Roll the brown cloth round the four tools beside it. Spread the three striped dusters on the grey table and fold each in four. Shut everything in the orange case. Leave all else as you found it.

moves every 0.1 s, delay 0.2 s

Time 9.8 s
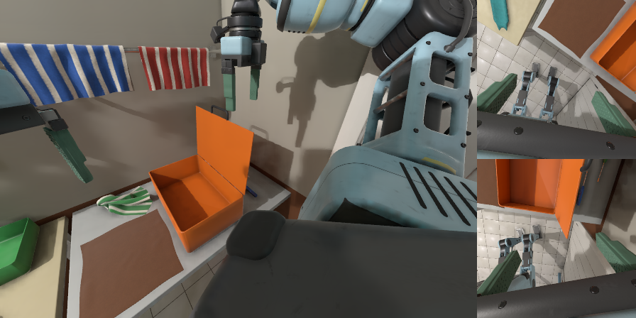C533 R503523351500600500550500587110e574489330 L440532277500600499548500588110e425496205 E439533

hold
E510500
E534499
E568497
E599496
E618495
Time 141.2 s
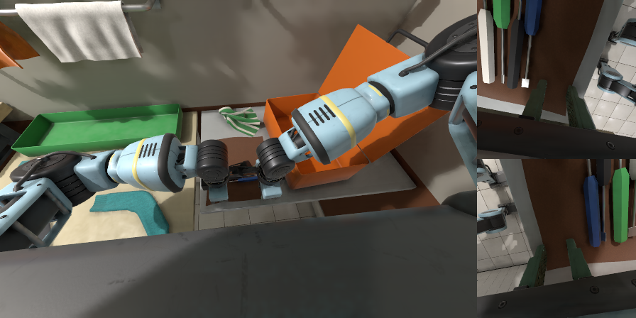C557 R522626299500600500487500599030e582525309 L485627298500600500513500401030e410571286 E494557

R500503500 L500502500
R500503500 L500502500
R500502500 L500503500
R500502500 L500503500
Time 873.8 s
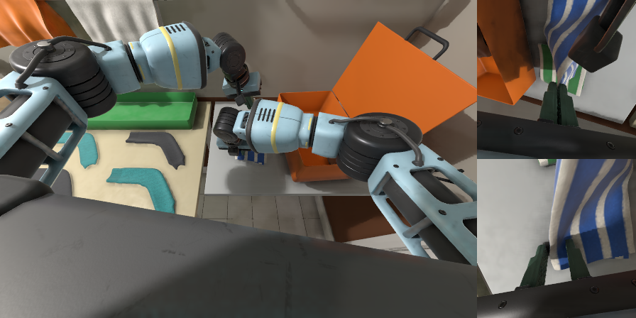C557 R501627341511596526599492487022e560553293 L512595370534591522407530522002e430535315 E509557

hold
R500502500
hold
R500502500500500500495
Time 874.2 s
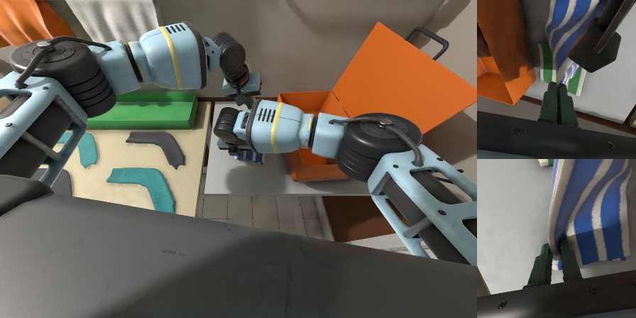C557 R501627341511596526599492487015e560553293 L512595370534591522407530522002e430535315 E509557

hold
R500502500499500500496
hold
R500502500500500500503
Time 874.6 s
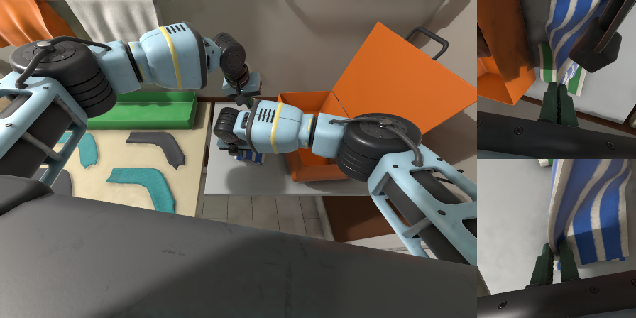C557 R501627341511596525599492487005e559553293 L512595370534591522407529522002e430535315 E509557

R500501500
R500500500
hold
hold
L500500500
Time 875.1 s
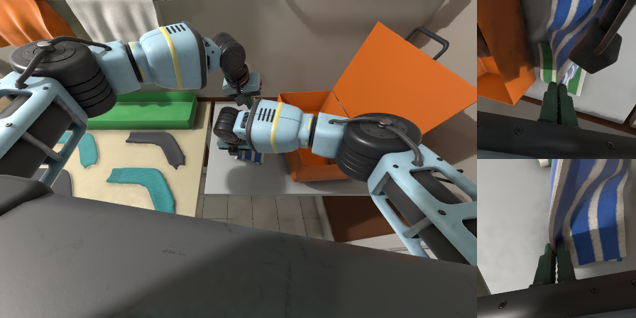C557 R501627341511596525599492487005e560553293 L512595370534591522407530522002e430535315 E509557

hold
R500501500500500500495
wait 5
R501498498499500500500 L501499500
R503494496 L501498499499499501500
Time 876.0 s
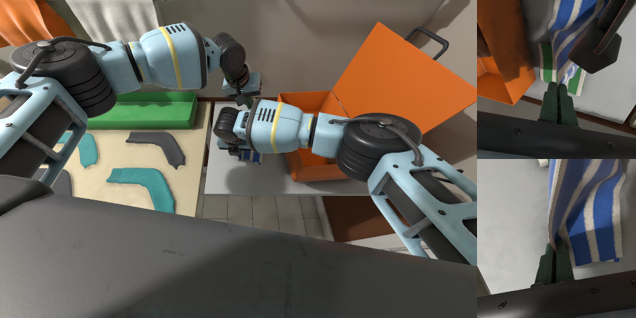C557 R501627341511596526599492487003e560553293 L512595370534591522407530522002e430535315 E509557

R506489494499500500500 L503496498499499502500
R508485491498501500500 L504495497499499502500
R508483489497501501500 L504495497499498503500
R508483489497500501500 L504495498499498503500
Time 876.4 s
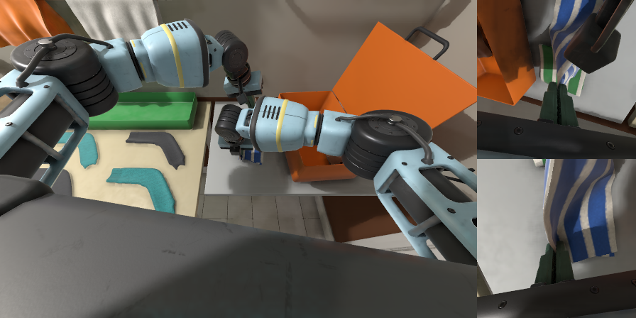C557 R503623339511597524599492487003e563551293 L513594369532592521406528520002e432534315 E509557

R509483488497499500500 L505495496498498503500
R511482487497499500500 L506496494498498503500
R513481485497499500500e517486500 L507496493498498503500
R514480484496499499500 L509496492498498503500
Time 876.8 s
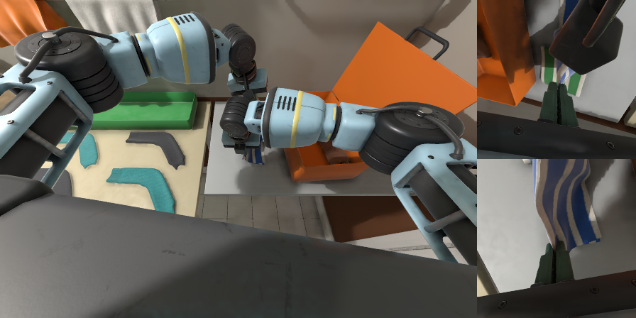C557 R507615333510598520599492488003e571547293 L515591368527594520404524517002e436532315 E509557

R514480483495498499500 L509495491497497504500
R515480482495497500500 L510495490497497504500
R515480482496497500500 L510496490497497504500
R515480483496498499500 L510496490498497504500
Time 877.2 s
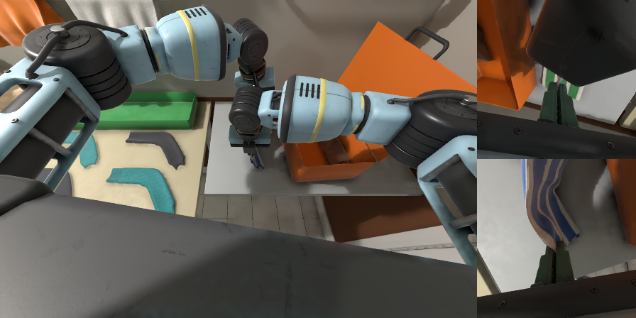C557 R513606326510599514599491492003e579541292 L519589364521596517403520512002e442530314 E509557

R516481484495498499500 L510497491498497503500
R517483485495498499500 L510499490498497503500
R518485486496497499500e518489494 L511502491498496502500
R519486487497497499500e519489493 L512503491498496502500
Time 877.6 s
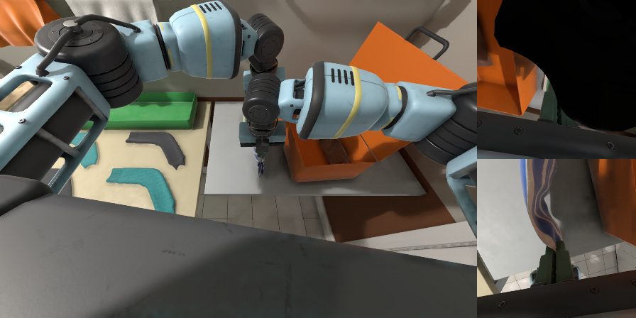C557 R520598318511599508599490496003e587537290 L523588360516598515401515507002e448529314 E509557

R520487488497497499500e517491493 L512504491498496502500
R519489489496497499500 L512504491498496502500
R514491491 L509504493499497501500
R509494494498499499500 L506502496499498500500
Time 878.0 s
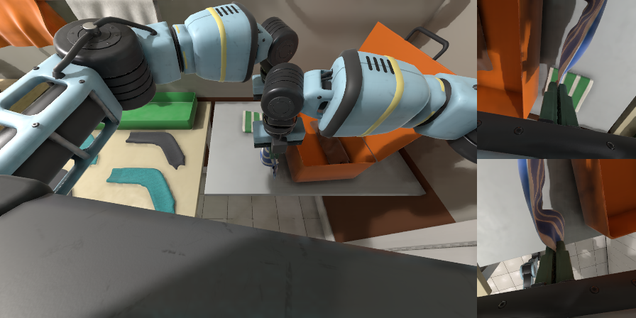C557 R528593313511599504599489501003e595533287 L528590356512598513401512500002e454529313 E509557

R504497497 L502501498
R501499499 L501500499500499500500
L500500500
hold
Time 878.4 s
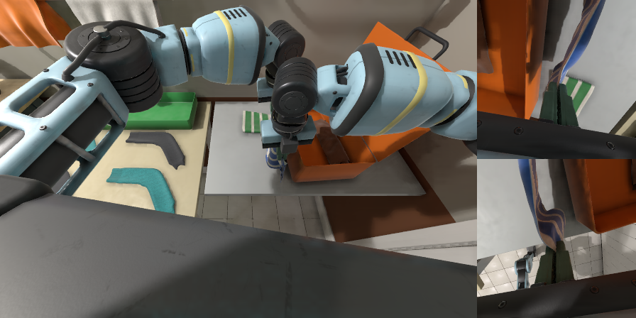C557 R531591311512599503599488502003e597533286 L530590355512599512401512498002e456529312 E509557

hold
hold
hold
hold
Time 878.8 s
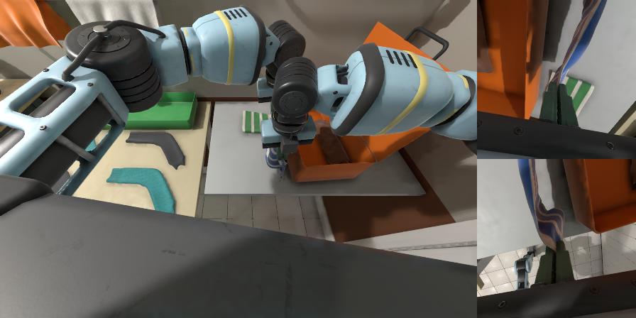C557 R531591311512599503599488502003e597533286 L530590355512599512401512498002e456529312 E509557

hold
hold
hold
hold
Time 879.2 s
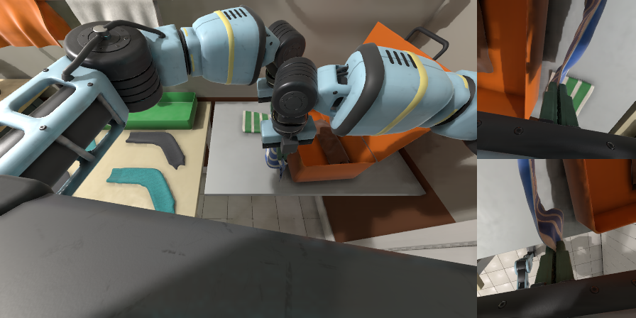C557 R531591311512599503599488502003e597533286 L530590355512599512401512498002e456529312 E509557

hold
hold
hold
hold
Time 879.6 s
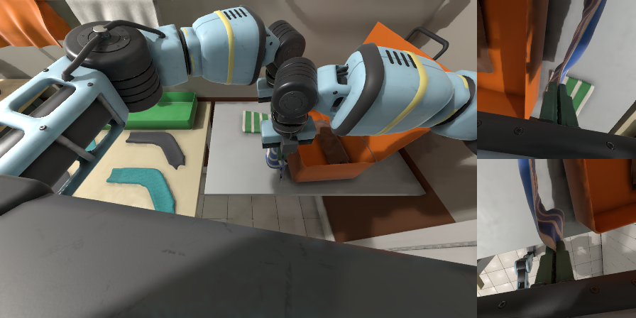C557 R531591311512599503599488502003e597533286 L530590355512599512401512498002e456529312 E509557

hold
R500502500 L500503500
R501505500 L501506500499500500500
R502510500499500499500 L501509500498500499500
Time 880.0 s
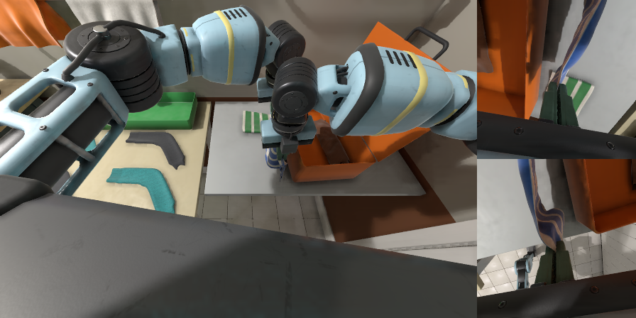C557 R531591311512599503599488502003e597533286 L530591355512599512401512498002e456530312 E509557

R502513500 L502511500498500498500e501504500
R501514500499500498500 L501513500498500498500
R500514500499500498500 L500512500498501498500
R497513500498500497500 L496512500499501496500
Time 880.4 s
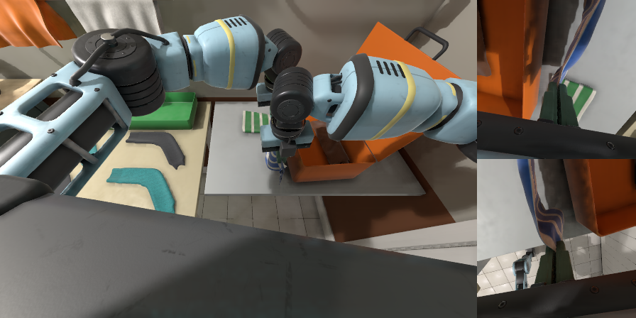C557 R532597311514599501599486502003e596535287 L531595355514599510401514498002e456532312 E509557

R493510500498500496500 L492509501500500494500
R489508499498500495500 L489507500500500492500
R488507499498501494500 L487507499499500491500
R488507499498501494500 L486508500500500491500
